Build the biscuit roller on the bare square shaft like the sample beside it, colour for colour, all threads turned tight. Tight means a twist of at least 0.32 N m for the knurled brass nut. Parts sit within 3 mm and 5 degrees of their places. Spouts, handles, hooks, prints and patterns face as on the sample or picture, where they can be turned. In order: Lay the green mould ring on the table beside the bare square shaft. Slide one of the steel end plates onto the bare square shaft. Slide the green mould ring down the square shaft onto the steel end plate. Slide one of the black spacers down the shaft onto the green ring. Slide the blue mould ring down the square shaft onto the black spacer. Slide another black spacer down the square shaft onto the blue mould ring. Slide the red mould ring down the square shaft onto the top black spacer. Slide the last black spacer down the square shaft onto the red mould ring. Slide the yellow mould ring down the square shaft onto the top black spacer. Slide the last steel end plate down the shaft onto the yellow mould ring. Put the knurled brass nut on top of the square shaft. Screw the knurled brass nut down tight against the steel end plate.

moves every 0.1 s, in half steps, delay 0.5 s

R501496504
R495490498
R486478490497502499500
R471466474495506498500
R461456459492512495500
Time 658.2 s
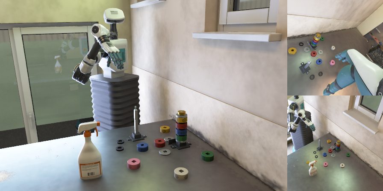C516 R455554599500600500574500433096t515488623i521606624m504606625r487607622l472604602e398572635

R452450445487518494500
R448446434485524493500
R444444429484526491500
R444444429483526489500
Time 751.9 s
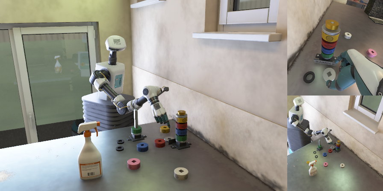C516 R531642594539592507510503401039t516510624i515584626m506543574r490540566l478539560e462637668

R505508502
hold
hold
hold
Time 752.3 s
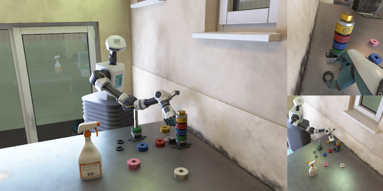C516 R547651602546589495490500401039t516510624i515584626m506543574r490540566l478539560e470636679

hold
hold
hold
R496496501
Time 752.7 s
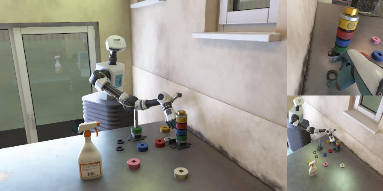C516 R549654602547588494488500401039t516510624i515584626m506543574r490540566l478539560e471636679

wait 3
R499510503
R500524504
R499538503
R501540502
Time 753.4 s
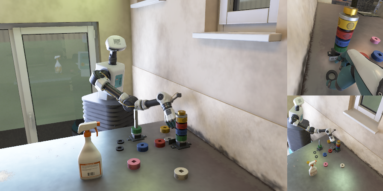C516 R549654602547588494488500401039t516510624i515584626m506543574r490540566l478539560e470636679

R499536503
R500526504
R499512503
Rt499500500
hold
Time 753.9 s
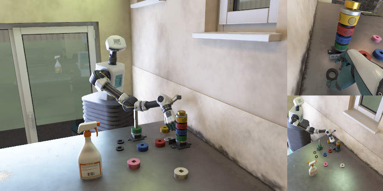C516 R549659602547588494488500401039t516510624i515584626m506543574r490540566l478539560e469637680

Rt498506500i499496500
Rt499505500i500496500
hold
Rt499504500i500496500
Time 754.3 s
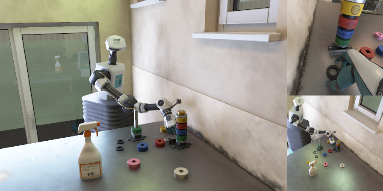C516 R549664602547588494488500401039t516509624i515584626m506543574r490540566l478539560e468639680

Ri500496500
Ri500495500
Rt499504500i500495500
Rt498504500i499495500
Rt498504500i499494500
Rt498504500i500494500
Rt498505500i500493500
Ri500492500
Rt499502499i500496499
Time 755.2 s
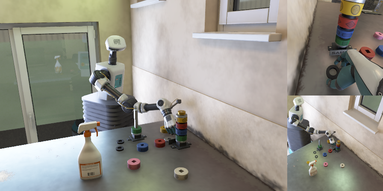C516 R549664602547588494488500401032t517513625i515578626m506543574r490540566l478539560e468639680

Rt499506499i501492498m500500499r500500499l500500499
Rt500510498i501489497m500500497r500500497l501500497
Ri501490498
R500502504t499510499m500500497r500500497l501501497
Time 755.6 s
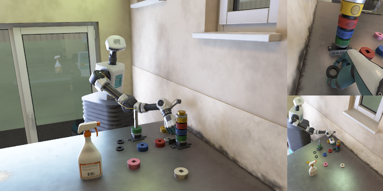C516 R549664602547588494488500401028t516515625i515573626m506543574r490540566l478539560e468639680

Rm500500497r500500497
Rm500500497r500500497l500500498
Rm500500497r500500497l500500498
R500496504
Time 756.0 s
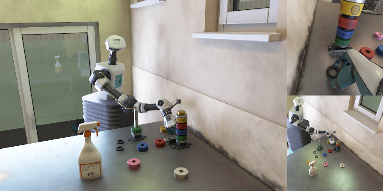C516 R549664602547588494488500401027t516516624i515571625m506544572r490540564l479539558e468639680

R500486504m500500497r500501497l500501498
R500474504
R499464503t500507499i500493499m500500497l500501498
R499468503t501505499i500495499m500501499r499502500l500500499
Rm500501501r499501501l500500501
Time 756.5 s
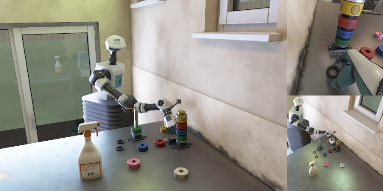C516 R549664602547588494488500401027t516516624i515571625m506544568r490540560l479540555e468639680

Rt501505500m500500503r500500502
Rt501506500l501499502
hold
R499494503t501508499i501493499
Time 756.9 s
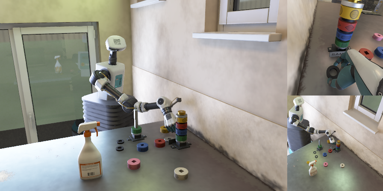C516 R549661602547588494488500401027t515516624i515571625m507544565r490541558l479541552e469638680

R499480503t500507499i501494499m500500499
R497464503t500506500i501495500m499500500
R486444497500494500500m500500501
R468432488503488501500r500500501
